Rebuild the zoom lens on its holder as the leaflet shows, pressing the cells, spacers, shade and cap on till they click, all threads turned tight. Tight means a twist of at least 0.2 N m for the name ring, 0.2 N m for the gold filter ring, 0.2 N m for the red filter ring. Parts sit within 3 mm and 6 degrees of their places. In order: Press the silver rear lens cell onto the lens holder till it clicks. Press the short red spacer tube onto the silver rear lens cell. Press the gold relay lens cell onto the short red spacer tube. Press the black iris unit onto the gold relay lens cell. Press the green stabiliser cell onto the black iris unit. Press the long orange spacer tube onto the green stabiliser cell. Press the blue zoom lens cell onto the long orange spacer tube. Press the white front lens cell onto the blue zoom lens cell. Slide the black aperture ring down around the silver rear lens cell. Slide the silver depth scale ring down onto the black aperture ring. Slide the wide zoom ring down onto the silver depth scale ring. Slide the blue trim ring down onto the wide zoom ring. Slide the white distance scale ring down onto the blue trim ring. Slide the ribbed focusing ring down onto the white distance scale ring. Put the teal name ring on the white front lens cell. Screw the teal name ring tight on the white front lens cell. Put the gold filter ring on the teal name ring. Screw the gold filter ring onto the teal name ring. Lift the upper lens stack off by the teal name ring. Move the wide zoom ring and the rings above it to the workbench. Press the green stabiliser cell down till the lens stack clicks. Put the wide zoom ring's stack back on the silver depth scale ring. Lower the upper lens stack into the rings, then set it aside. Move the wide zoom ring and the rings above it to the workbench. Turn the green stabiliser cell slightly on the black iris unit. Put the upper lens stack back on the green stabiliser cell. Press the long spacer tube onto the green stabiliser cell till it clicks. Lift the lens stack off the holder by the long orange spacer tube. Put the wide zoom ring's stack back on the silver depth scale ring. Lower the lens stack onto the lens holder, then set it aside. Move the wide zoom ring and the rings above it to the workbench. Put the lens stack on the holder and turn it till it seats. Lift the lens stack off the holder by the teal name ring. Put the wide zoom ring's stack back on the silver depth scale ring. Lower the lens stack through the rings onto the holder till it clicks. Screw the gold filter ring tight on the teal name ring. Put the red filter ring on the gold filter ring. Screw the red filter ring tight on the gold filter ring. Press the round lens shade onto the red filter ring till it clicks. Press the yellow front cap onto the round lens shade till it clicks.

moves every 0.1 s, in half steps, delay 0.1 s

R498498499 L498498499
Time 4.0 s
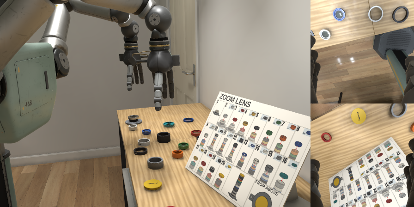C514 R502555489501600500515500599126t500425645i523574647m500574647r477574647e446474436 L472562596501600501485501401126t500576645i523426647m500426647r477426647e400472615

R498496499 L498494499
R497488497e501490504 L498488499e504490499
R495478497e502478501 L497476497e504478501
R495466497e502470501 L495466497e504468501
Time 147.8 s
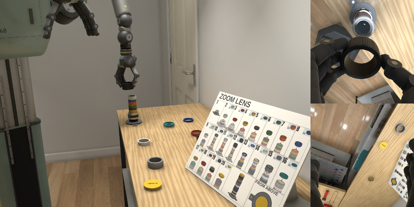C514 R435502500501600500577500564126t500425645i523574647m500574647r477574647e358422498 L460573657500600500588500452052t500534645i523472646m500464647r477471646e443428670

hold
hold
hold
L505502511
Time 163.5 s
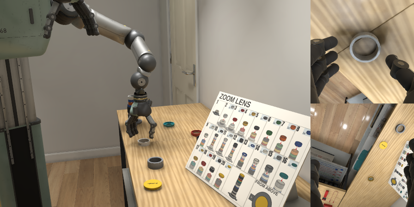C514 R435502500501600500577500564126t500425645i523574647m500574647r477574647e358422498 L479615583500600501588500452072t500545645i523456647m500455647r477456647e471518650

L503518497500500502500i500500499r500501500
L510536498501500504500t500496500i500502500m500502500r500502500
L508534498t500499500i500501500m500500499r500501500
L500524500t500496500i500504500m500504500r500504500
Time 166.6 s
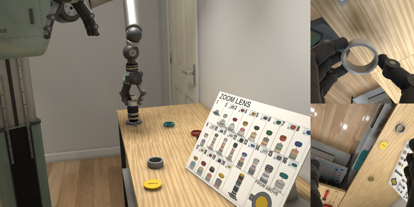C514 R435503500500600500577500564126t500425645i523574647m500574647r477574647e358422498 L469589626501600500588500452049t500530644i523471647m500463647r477472646e466453667

L471448603
L472458599
L475470584
L480482562
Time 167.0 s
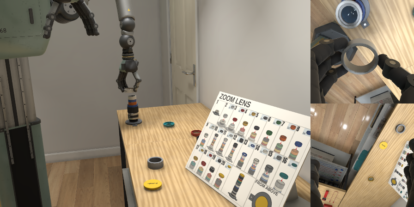C514 R435502500501600500577500564126t500425645i523574647m500574647r477574647e358422498 L463578649500600500588500452049t500530644i523471647m500463647r477472646e453432666

L488492536
hold
hold
hold
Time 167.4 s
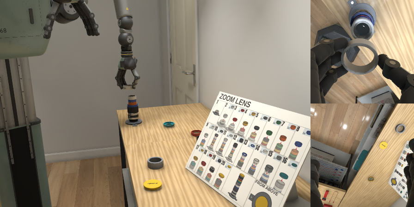C514 R435503500500600500577500564126t500425645i523574647m500574647r477574647e358422498 L461576657500600500588500452049t500530644i523471647m500463647r477472646e449428666

L503504512503500503500
L511512522504500507500
L514520523
L511526522
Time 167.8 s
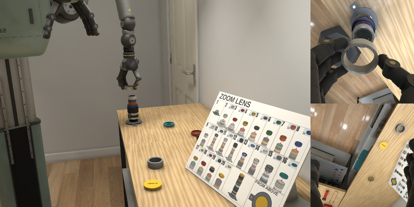C514 R435502500501600500577500564126t500425645i523574647m500574647r477574647e358422498 L463578660497600501588504452049t500530644i523471647m500463647r477472646e451430666

L505530513
L501528506
L499522502
L496514501
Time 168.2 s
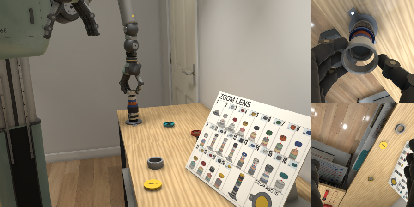C514 R435502500500600500577500564126t500425645i523574647m500574647r477574647e358422497 L464585663496600501588504452049t500530644i523471647m500463647r477472646e454436668

L496510501
L496510501
L498512500
L498512500
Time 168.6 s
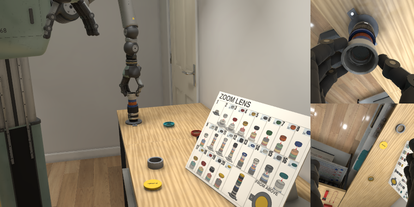C514 R435502500501600500577500564126t500425645i523574647m500574647r477574647e358422497 L464587663497600501588504452049t500530644i523471647m500463647r477472646e456439669

hold
hold
hold
L496508501
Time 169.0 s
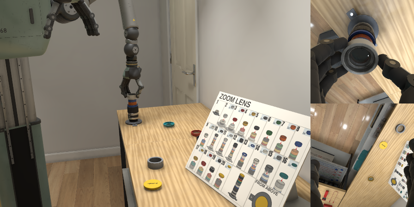C514 R435502500500600500577500564126t500425645i523574647m500574647r477574647e358422497 L464589663497600501588504452049t500530644i523471647m500463647r477472646e457441669

L498520500
L498526500
L498530500
L496528501
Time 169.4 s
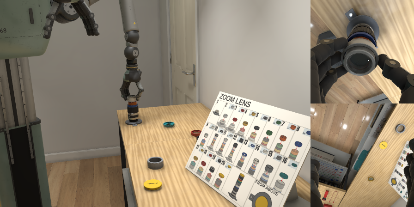C514 R435502500501600500577500564126t500425645i523574647m500574647r477574647e358422497 L464593663497600501588504452049t500530644i523471647m500463647r477472646e459445670

L496522501t500493499m500509499r500501500
L496510501t500498500i500501500m500503500
Lt500501500i500499500m500499500r500499500
hold
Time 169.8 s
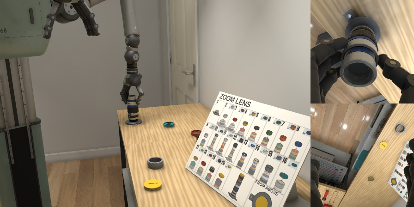C514 R435502500500600500577500564126t500425645i523574647m500574647r477574647e358422497 L464598663496600501588504452050t500531645i523471647m500463647r477472646e461450671

Lt500501500i500499500m500499500r500499500
L498500500i500498500m500499500r500498500
Lt500503500i500497500m500497500r500496500
Lt500504500i500496500m500496500r500496500
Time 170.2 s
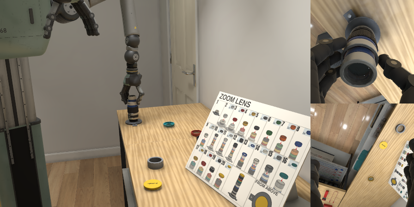C514 R435502500501600500577500564126t500425645i523574647m500574647r477574647e358422497 L464598663497600501588504452054t500533645i523469647m500461647r477470646e461450671

Li500496500r500496500
Lt500504500i500496500m500499500r500496500
L496492499m500501500
L496462501500500498500t500505500i500495500m500498500r500494500
L499432494499500494500t500508500i500492500m500494499r500491500
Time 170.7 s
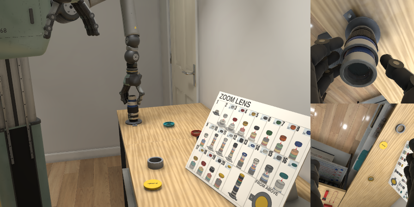C514 R435502500501600500577500564126t500425645i523574647m500574647r477574647e358422497 L464598663497600501588504452060t500536645i523465647m500458647r477466646e461449671

L504422464t500509500i500491500m500492499r500490500
L511428432497500497500m500494500
L517454406t500505500m500498500
L521486388m500501500
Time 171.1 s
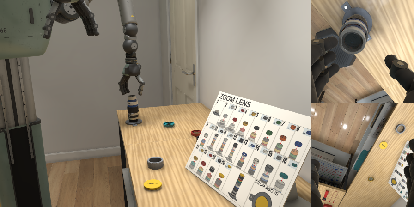C514 R435502500501600500577500564126t500425645i523574647m500574647r477574647e358422497 L466582655500600500588500452075t500544645i523456647m500452646r477456646e454435667

L524510383m500503500
L524520385
L522526386
L519526389500500500500
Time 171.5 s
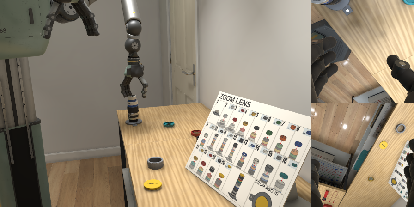C514 R435503500500600500577500564126t500425645i523574647m500574647r477574647e358422498 L471583630500600500588500452076t500547645i523455647m500453647r477455646e462444666

L518524395
L516522404
L515522408
L516522412e507688476
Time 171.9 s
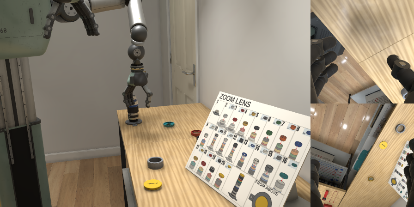C514 R435502500501600500577500564126t500425645i523574647m500574647r477574647e358422497 L476589607500600499588500452075t500547645i523455647m500454647r477455646e470472667

L517520414e506664447
L515518414e515612426
L513518425e523556425
L513516427501502498500e527530424
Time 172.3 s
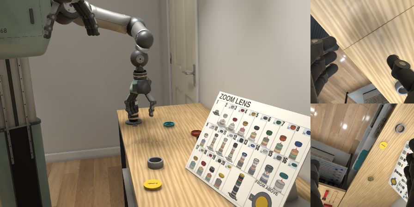C514 R435502500501600500577500564126t500425645i523574647m500574647r477574647e358422498 L480593588499600499588500453075t500547645i523455647m500454647r477455646e472505658

L515518416e529524413
L519524399e528524395
L521526390e526514383
L520528386e523500379
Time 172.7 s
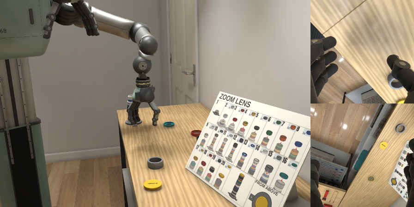C514 R435502500501600500577500564126t500425645i523574647m500574647r477574647e358422498 L484598569499600500588501452075t500547645i523455647m500454647r477455646e479511638

L522526384e517488375
L522526386e509480373
L523524388e497482373
L522524394e482496381
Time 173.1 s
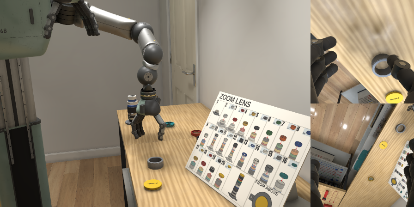C514 R435502500500600500577500564126t500425645i523574647m500574647r477574647e358422498 L489605543499600500588501452075t500547645i523455647m500454647r477455646e482509611

L514530423
L507538459
L501530487
L498512499
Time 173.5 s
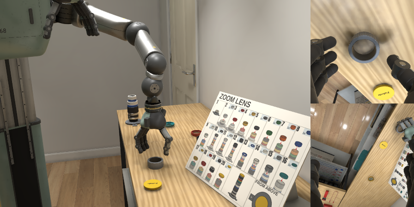C514 R435503499501600500577500564126t500425645i523574647m500574647r477574647e358422498 L493612526499600501588501452075t500547645i523455647m500454647r477455646e478510591

hold
hold
L497518497500500498500t500499500i500501500r500501500
L497536495499500496500t500496500i500504500m500504500r500504500
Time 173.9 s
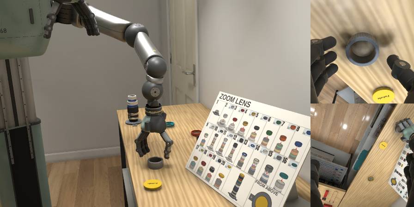C514 R435502500501600500577500564126t500425645i523574647m500574647r477574647e358422498 L493614526499600500588501452075t500547645i523455647m500454647r477455646e477511590

L497534497t500495500i500505500m500505500r500505500
L498522500m500505500
Li500501500m500501500r500502500
Lt500493500i500503500m500503500r500504500
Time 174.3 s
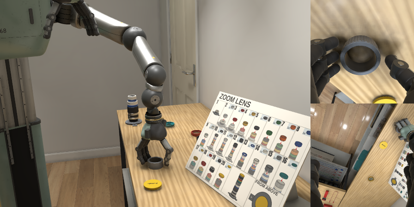C514 R435503500501600500577500564126t500425645i523574647m500574647r477574647e358422498 L493621525501600500588499452068t500543645i523459647m500458647r477459646e475515588

Lt500499500i500501500m500501500r500501500
Lt500495500i500503500m500503500r500503500
Lt500499500i500501500m500501500r500501500
Lt500495500i500505500m500505500r500505500
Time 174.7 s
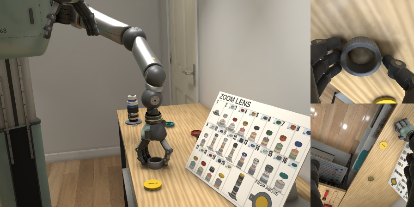C514 R435502500501600500577500564126t500425645i523574647m500574647r477574647e358422498 L493621525501600500588499452062t500539645i523461647m500460647r477461646e475515588

Lt500493500i500507500m500507500r500508500
Li500510500m500510500r500510500
Lt500499500i500505500m500500499r500505500
Lt500501500i500505500m500499500r500505500
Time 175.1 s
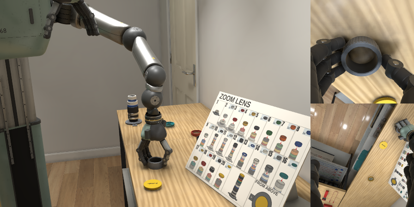C514 R435502500501600500577500564126t500425645i523574647m500574647r477574647e358422498 L493621525501600500588499452054t500536645i523468647m500464647r477469646e475515588

Lt500497500i500501500m500502500r500501500
Lt500492499i500502500m500506500r500502500
Lt500488498i500504499m500508499r500503499
Lt500488497i500505499m500508499
Lt500488498i500506499m500510499r500505499
hold
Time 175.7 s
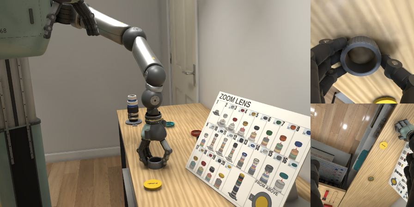C514 R435502500501600500577500564126t500425645i523574647m500574647r477574647e358422498 L493621525501600500588499452053t500534645i523470647m500463647r477472646e475515588

Lt500489498
hold
L496494501
L496466507
L492438520
L481438558
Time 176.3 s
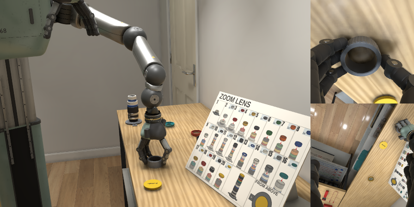C514 R435503500500600500577500564126t500425645i523574647m500574647r477574647e358422498 L493619525501600500588499452053t500534645i523471647m500463647r477472646e476514590

L472452597500500502500
L468462617
L466466615
L465466613
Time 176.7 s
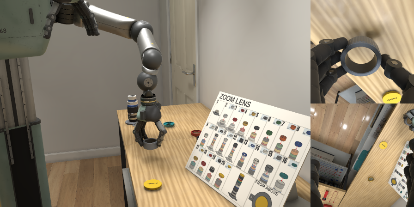C514 R435502500501600500577500564126t500425645i523574647m500574647r477574647e358422498 L490608540501600499588499452053t500534645i523471647m500463647r477472646e483508612

L466466615
L467466613
L468466615
L467466613500498502500
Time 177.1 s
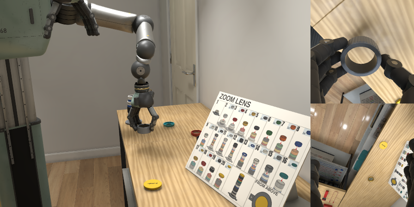C514 R435503500500600500577500564126t500425645i523574647m500574647r477574647e358422498 L482600568501600499588498452053t500534645i523471647m500463647r477472646e482501637

L468466615
L468466615
L468466615
L468466615
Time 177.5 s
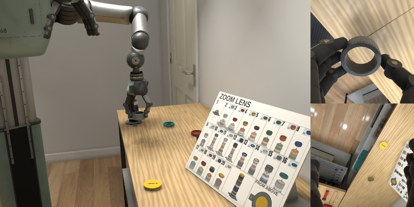C514 R435502500500600500577500564126t500425645i523574647m500574647r477574647e358422498 L476593593501600499588499453053t500534645i523471647m500463647r477472646e475489660

L467466613e431430588
L467464613
L467464611
L468466615
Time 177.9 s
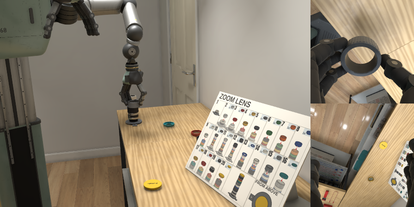C514 R435502500500600500577500564126t500425645i523574647m500574647r477574647e358422497 L470587615501600500588499452053t500534645i523471647m500463647r477472646e459473680

L469466612
L470468606498500500500e391434542
L473470601e396444531
L476474582e420458517
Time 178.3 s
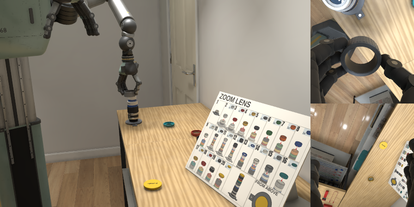C514 R435502500501600500577500564126t500425645i523574647m500574647r477574647e358422497 L463579643501600500588499452053t500534645i523471647m500463647r477472646e435456692

L482480562
L489490533
hold
hold
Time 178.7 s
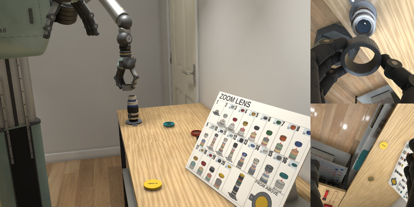C514 R435502500501600500577500564126t500425645i523574647m500574647r477574647e358422498 L459575657501600499588499452053t500534645i523471647m500463647r477472646e422449694

hold
L507502513502500501500
L514510525
L517518529500500502500
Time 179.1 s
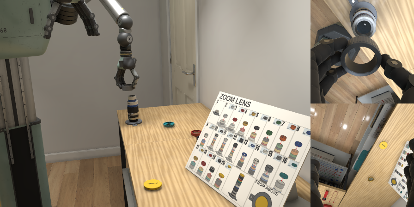C514 R435503500500600500577500564126t500425645i523574647m500574647r477574647e358422497 L460575657500600500588500452053t500534645i523471647m500463647r477472646e423449694

L516522525
L510524516
L502522510
L499518502
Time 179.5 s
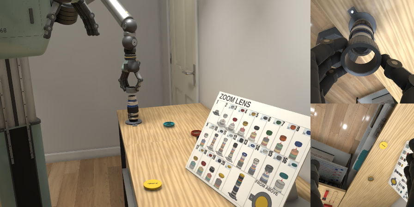C514 R435502500501600500577500564126t500425645i523574647m500574647r477574647e358422497 L464580663499600500588501452053t500534645i523471647m500463647r477472646e426452694

L496514501
L496512501
L498510500e505514503
L498510500
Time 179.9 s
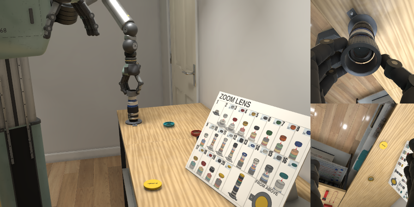C514 R435502500501600500577500564126t500425645i523574647m500574647r477574647e358422497 L464584664499600500588501452053t500534645i523471647m500463647r477472646e429454694

L498510500
L498506500
hold
hold
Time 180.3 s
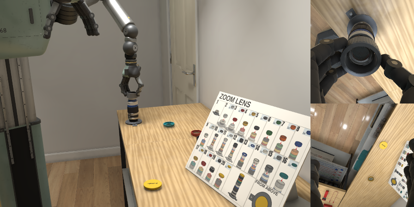C514 R435502500501600500577500564126t500425645i523574647m500574647r477574647e358422497 L465587664499600500588501452053t500534645i523471647m500463647r477472646e429456694

L496508501
L494516499
L496518499
L498516500t500491498i500504499m500507499r500502500
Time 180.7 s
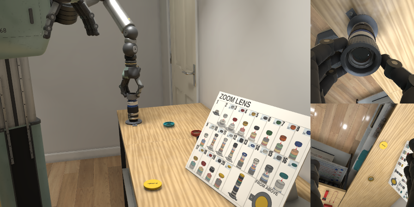C514 R435502500501600500577500564126t500425645i523574647m500574647r477574647e358422497 L464589664499600500588501452053t500534645i523471647m500463647r477472646e431457694

L496510501t500497500i500501500m500503500r500501500
Lt500501500i500499500m500499500r500499500
hold
Lt500501500i500499500m500499500r500499500
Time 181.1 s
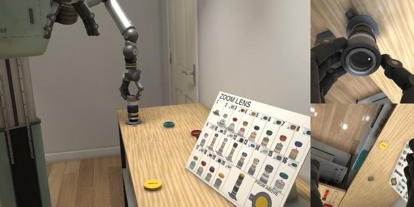C514 R435503500500600500577500564126t500425645i523574647m500574647r477574647e358422497 L464591664499600500588501452055t500535645i523470647m500462647r477471646e432458694

Lt500501500i500499500m500499500r500499500
Lt500503500i500497500m500497500r500497500
Lt500505500i500496500m500496500r500496500
Lt500504500i500495500r500495500
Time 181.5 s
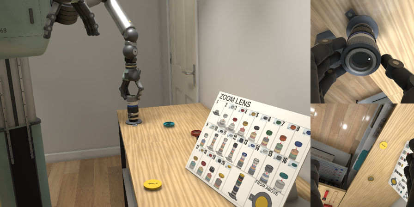C514 R435502500501600500577500564126t500425645i523574647m500574647r477574647e358422497 L464591664499600500588501452058t500536645i523469647m500461647r477470646e432458694

Lt500502500i500495500m500499500r500494500
L498492499i500496500r500495500
L501464498500500498500t500504500i500494500m500497500r500493500
L509434494t500507500i500492500m500494500r500491500e466470504
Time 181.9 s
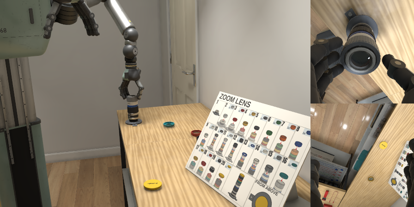C514 R435503500500600500577500564126t500425645i523574647m500574647r477574647e358422497 L464590663499600500588501452064t500540645i523463647m500458647r477464646e432458694

L539428481i500493500m500495500
L573440462m500498500
L596476453
L601514451m500501500
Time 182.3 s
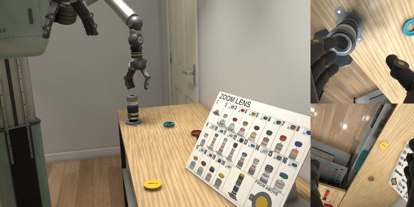C514 R435502500501600500577500564126t500425645i523574647m500574647r477574647e358422498 L476576658500600500588500452074t500546645i523456647m500454647r477456646e431454693

L594550455e595562465
L580572463e587570461
L568586467
L561590469
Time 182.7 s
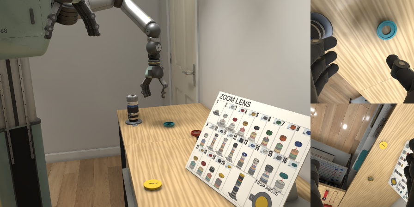C514 R436503500500600500577500564126t500425645i523574647m500574647r477574647e358422498 L496589648499600500588501452074t500546645i523456647m500454647r477455646e450466686

L557588472
L553586473
L535572483
L517558492
